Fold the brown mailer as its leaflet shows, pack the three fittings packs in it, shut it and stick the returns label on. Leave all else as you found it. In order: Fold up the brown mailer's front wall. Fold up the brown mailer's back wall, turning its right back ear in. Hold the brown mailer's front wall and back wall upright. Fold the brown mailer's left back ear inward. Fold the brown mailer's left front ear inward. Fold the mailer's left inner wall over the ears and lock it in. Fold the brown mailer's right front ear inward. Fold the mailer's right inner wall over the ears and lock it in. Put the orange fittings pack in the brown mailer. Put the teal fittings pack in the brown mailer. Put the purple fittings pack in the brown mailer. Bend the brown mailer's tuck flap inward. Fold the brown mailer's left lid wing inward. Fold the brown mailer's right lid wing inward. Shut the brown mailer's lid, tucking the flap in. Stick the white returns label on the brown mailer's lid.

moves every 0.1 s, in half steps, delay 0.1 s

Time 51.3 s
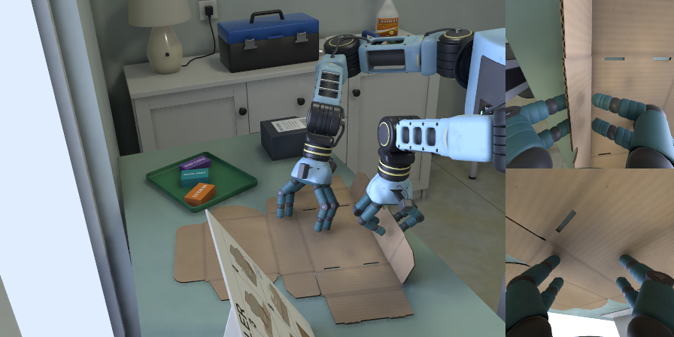C527 R518658494476592469579500439082t519451631i519549631m481548631r481452631e552595583 L556657474489599499401489490017t519509609i519476609m481474610r481510609e586575407

Ri500497501 Lt500499499i500503499m500503499r500498499
Lt500496496i500511495m500511495r500493495
Rt501505501 Lt500499500i500505500m500504499r500498500
Li500499500m500505500
Lm500503502
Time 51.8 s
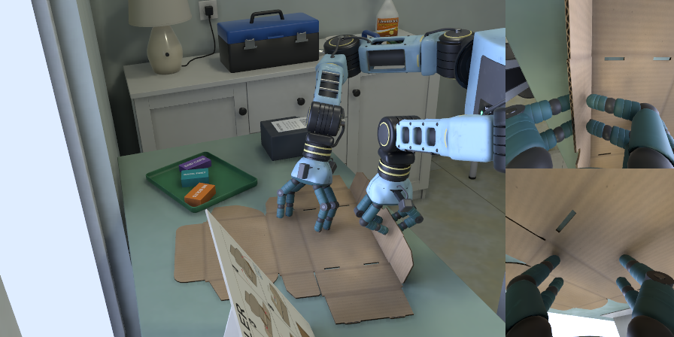C527 R518658494476592469579500439082t519451631i519549631m481548631r481452631e552595583 L556657474489599499401489490006t519504608i519481608m481481608r481503607e586575407

Li500497501m500504501
Rt501506501 Lt500498498i500504498m500503498r500497498
R503504506t501503501i500499501m500502500r500498500e501494504 L500502500t500494495i500513494m500510493r500491493
R502480511e504484510 L500504500t500490491i500519487m500515487r500485486
R505458520500498500500 L500506500t500491492i500516488m500515487r500487487
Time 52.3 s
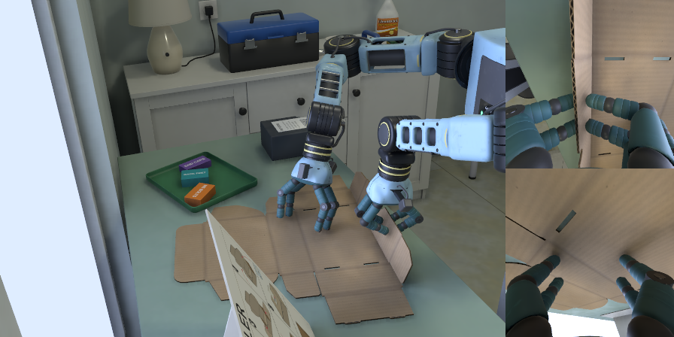C527 R518658494476592469579500439082t518452631i519549631m481548631r481452631e552595583 L556657474489599499401489490003t519502607i519483607m481484608r481501607e586576407

R509436527500494500500t501501501i500500501 L501506501t500494495i500512491m500514489r500488489
R523432536503484497500t500497500i500501500 L504506502i500512492m500513490
R539444548507470493500t499496499i500502499
R560456562512454489500
R579462577515440486500
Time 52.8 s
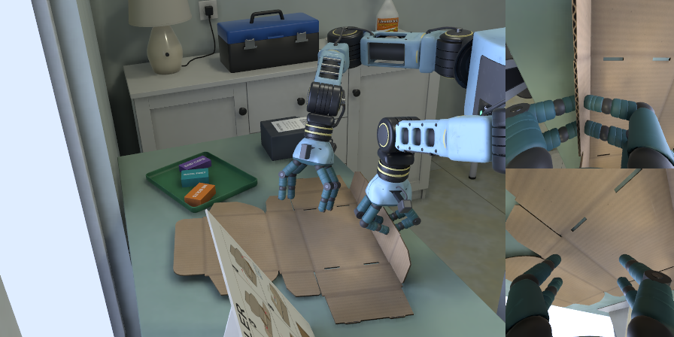C527 R520648500480593469583500445082t519452632i519549632m481550631r481450631e555590589 L556657474489599499401489490000t519500605i519486605m481486606r481500605e586576407

R591464587518428484500
R600466593519422482500
R604468592522424480500
R607472592524432478500
R608482588524448475500
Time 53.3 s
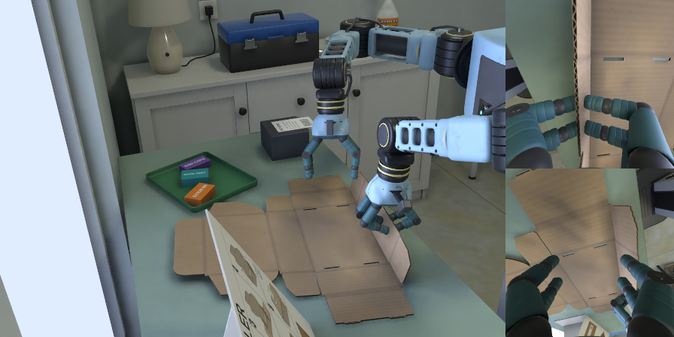C527 R538641517501597476599495487084t519450631i519550631m481550631r481450631e565588602 L556657474489599499401489490000t519500605i519486605m481486606r481500605e586576407

R607496581522466474500
R605508566519480474500
R600520546515490478500
R583528525511496482500
R558536507505498487500
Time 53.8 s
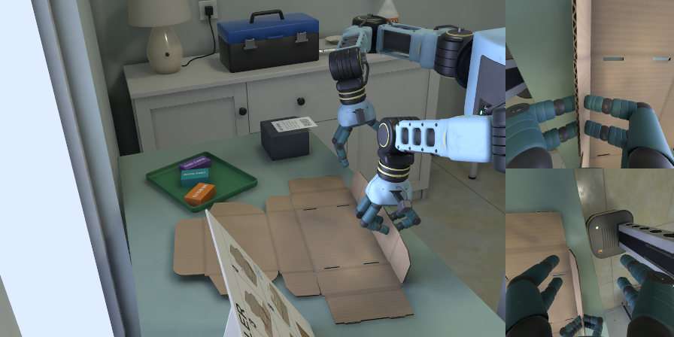C527 R561641533522597492597479509084t519450631i519550631m481550631r481450631e575589610 L556657474489599499401489490000t519500605i519486605m481486606r481500605e586576407

R534544499503500492500
R520552492e489508494
R499550487e479506486 L503506500
R477544481502498496500r500490500
R452536471r500483501 Li500513489m500515487
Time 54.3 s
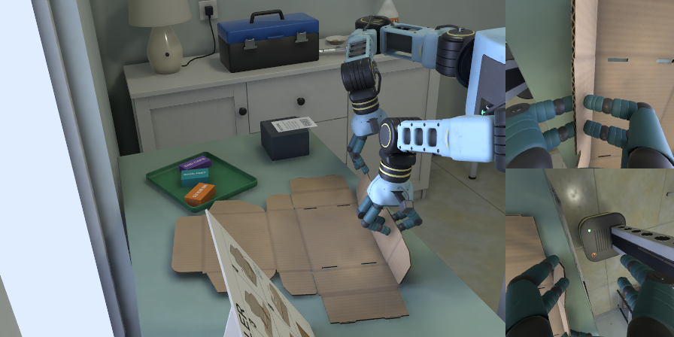C527 R566648533524597493597476509084t519450631i519550631m481550631r481458630e574590609 L556658474488599499401488491000t519500605i519485607m481485608r481499605e586576407

R442514464r500491500
R448502450501496499500r500497500
R462498432500492500500r500502500
R482498419500484500500
R503498415499478501500r500503500
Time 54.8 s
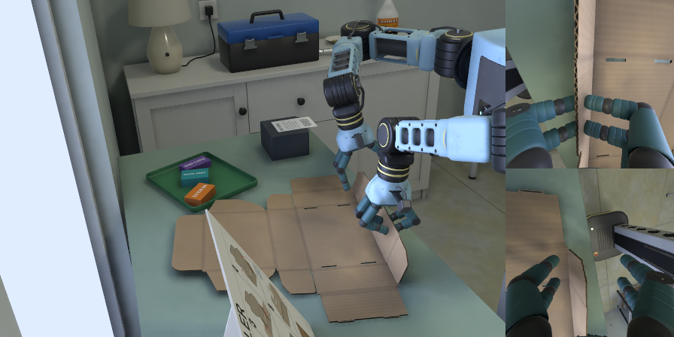C527 R557651525527596495596473511084t519450631i519550631m481550631r481447631e564591601 L556657474489599499401489491000t519500605i519486606m481485606r481499605e586576407

R523498424499478501500
R536498439
R536500456
R525500474
R503492492
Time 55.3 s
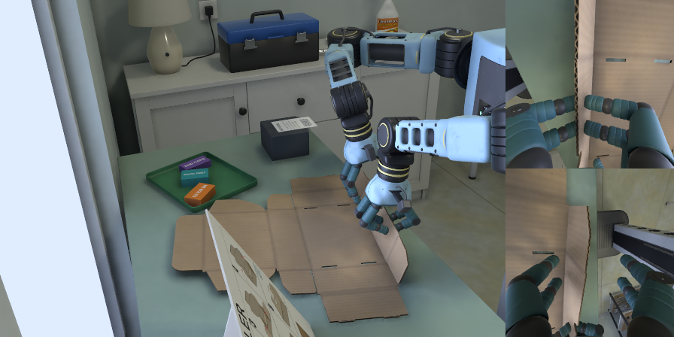C527 R561651511527596498594474523084t519450631i519550631m481550631r481449631e554591587 L556657474489599499401489490000t519500605i519486606m481485606r481499605e586576408

R479480506500504500500
R461462517500508500500
R455444525500514500500
R456434529500520503500e520468531
R459430532498524504500
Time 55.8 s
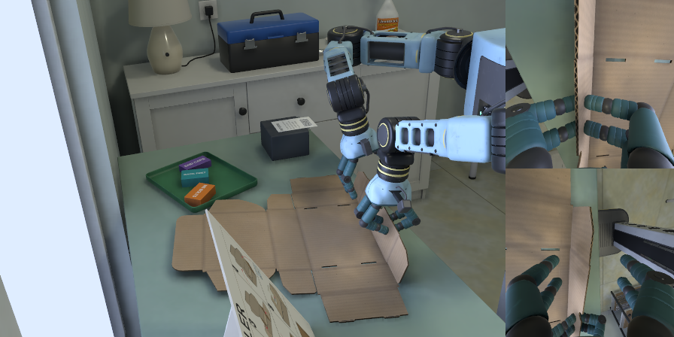C527 R556647512527596496595474519084t519450631i519550631m481550631r481450631e555590589 L556657474489599499401489490000t519500605i519486606m481485606r481499605e586576408

R451432532494530511500
R434438528489534518500
R416446524486540526500
R403450522483544532500
R404454520483544532500
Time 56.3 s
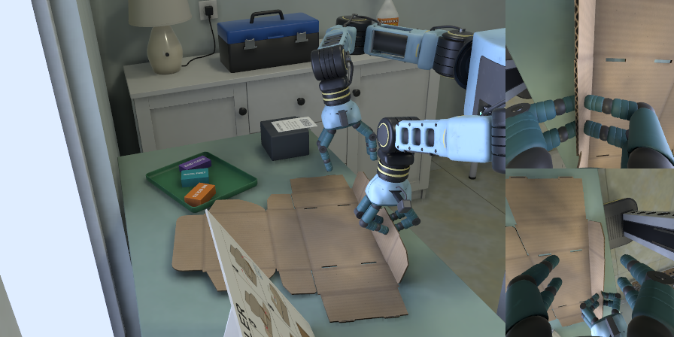C527 R542633518515598485599484497084t519450631i519550631m481550631r481450631e562584598 L556657474489599499401489490000t519500605i519486606m481485606r481499605e586576407

R414460516485540531500
R437470512489530524500
R464482506
hold
Lt500494496r500489490
